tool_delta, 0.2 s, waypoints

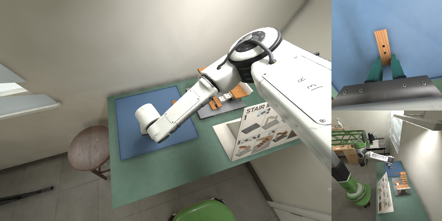R -67 593 202, -2 100 7, 98 0 22, 24. Base. Head -17 60. Camera 611, 0 87 50, 100 0 0

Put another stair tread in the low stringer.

R501510486500500499492 B500500500
